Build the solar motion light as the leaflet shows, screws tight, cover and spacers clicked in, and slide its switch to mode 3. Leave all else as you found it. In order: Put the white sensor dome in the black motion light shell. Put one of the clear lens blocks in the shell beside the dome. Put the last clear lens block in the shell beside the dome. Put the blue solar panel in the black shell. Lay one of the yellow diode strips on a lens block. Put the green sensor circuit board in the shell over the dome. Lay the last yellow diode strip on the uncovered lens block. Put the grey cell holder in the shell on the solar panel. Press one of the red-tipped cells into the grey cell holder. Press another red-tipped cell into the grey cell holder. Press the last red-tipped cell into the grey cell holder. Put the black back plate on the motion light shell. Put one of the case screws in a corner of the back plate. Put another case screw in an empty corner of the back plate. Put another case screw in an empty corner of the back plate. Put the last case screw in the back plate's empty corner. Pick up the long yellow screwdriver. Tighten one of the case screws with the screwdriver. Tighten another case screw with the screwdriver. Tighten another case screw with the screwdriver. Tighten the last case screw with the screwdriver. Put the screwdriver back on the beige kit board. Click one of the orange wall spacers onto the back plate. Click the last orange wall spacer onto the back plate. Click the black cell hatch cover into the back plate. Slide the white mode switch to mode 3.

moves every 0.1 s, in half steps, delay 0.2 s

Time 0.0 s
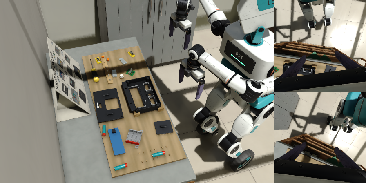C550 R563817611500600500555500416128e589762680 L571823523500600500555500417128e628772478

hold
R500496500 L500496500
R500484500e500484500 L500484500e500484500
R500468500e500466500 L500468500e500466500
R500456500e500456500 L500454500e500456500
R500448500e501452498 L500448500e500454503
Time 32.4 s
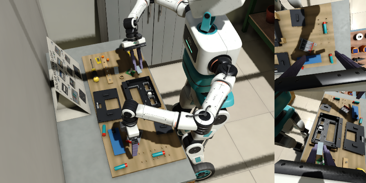C550 R506835569518587454407500463025e522776670 L494832448500600500527500404128e568768433

R531550450500508500500e478528464
R517540473e488520480
R505524491499502502500
R500512500
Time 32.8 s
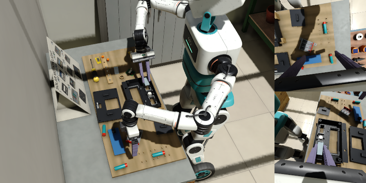C550 R516844554515587452404500471025e515780661 L494832447500600500527500404128e568768433

hold
R500500500
hold
hold
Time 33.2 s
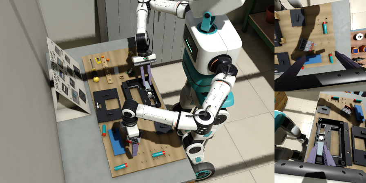C550 R517847553513587452404499472025e514782660 L494832448500600500527500404128e568768433

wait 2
R500502500502500504500
R500502500503502513500
R500504500501502514500
R499506502
R500506500
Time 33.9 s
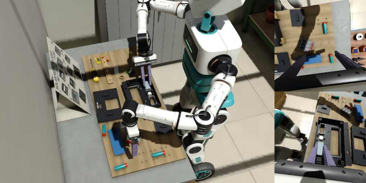C550 R517848553509588453404495472025e514781659 L494832447500600500527500404128e568768433

R501504498
R501502498498500499500
R501502498496500499500
R502502501495500496500
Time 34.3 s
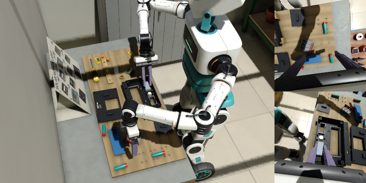C550 R517849553507588453404493473025e514782659 L494832448500600500527500404128e568768433

R502504501499500489500
R500504500502500488500
R500506500
R499506502501500498500
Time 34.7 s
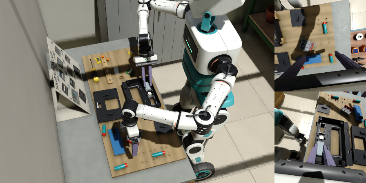C550 R517849553510586451404496473025e515783660 L494832448500600500527500404128e568768433

R500506500
R498508499500500497500
R497508500
R499506502
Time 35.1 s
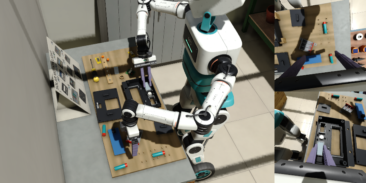C550 R517850553513587452404499473025e515783660 L494832448500600500527500404128e568768433

hold
hold
R500500500500500500510
R500500500500500500505
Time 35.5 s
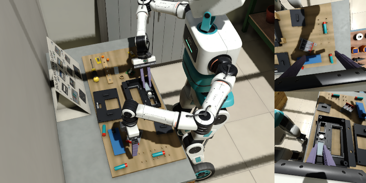C550 R517852553514586451404500473025e515784660 L494832448500600500527500404128e568768433

hold
hold
hold
hold
R500498500
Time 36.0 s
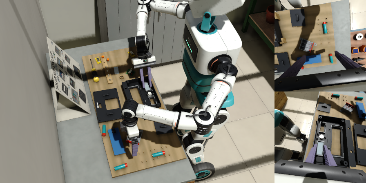C550 R517852553514586451404500473030e515784660 L494832448500600500527500404128e568768433

R499490502
R493476505
R476454519
R456438534501504498500
R438448550501506498500
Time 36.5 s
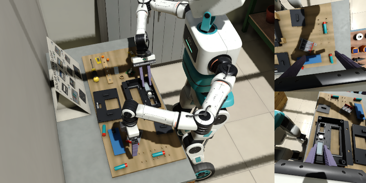C550 R515848554514586452404500473030e515783660 L494832447500600500527500404128e568768433

R426468561500506500500
R420484566500506500500e525486533
R417496566500506500512e519492524
R417502566502506501500e514496517
